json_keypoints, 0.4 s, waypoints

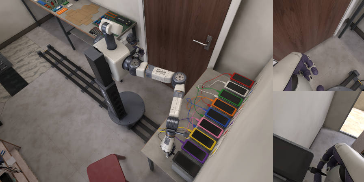R -178 -806 920, 1 -36 -93, -99 -11 3, 2, tips 17 34 106, 18 57 108, 7 45 64, -10 42 58, -21 42 52. L 365 64 782, -51 -44 -74, -86 21 46, 14, tips 17 -26 106, 17 -67 108, 7 -43 74, -10 -40 66, -21 -39 60. Base. Camera -444 -924 2104, 31 45 -84, 72 -69 -10
{"right": {"points": [-179.3, -763.3, 1032.5, -167.0, -804.8, 920.0, -188.8, -807.2, 920.7], "thumb": [17.3, 33.9, 106.2], "index": [18.4, 56.9, 108.1], "middle": [6.7, 44.8, 64.4], "ring": [-10.1, 42.1, 57.7], "little": [-21.3, 41.5, 52.3]}, "left": {"points": [425.9, 116.5, 871.4, 350.4, 67.2, 790.4, 379.8, 60.1, 774.5], "thumb": [17.1, -26.2, 106.2], "index": [17.2, -67.3, 107.8], "middle": [6.5, -43.2, 74.4], "ring": [-9.7, -39.9, 65.9], "little": [-21.3, -38.8, 59.7]}, "base": [0.0, 0.0, 0.000]}

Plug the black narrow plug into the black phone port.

{"right": {"points": [-179.1, -764.5, 1032.0, -167.8, -806.1, 919.5, -187.6, -808.3, 920.1], "thumb": [18.3, 39.9, 103.2], "index": [20.4, 49.3, 103.6], "middle": [6.7, 44.8, 63.1], "ring": [-10.1, 43.2, 55.6], "little": [-21.3, 41.6, 51.7]}, "left": {"points": [425.6, 116.0, 871.5, 349.9, 66.8, 790.5, 379.7, 59.6, 774.5], "thumb": [17.1, -25.6, 106.8], "index": [17.1, -67.2, 107.9], "middle": [6.6, -43.3, 74.6], "little": [-20.8, -38.8, 59.1]}}
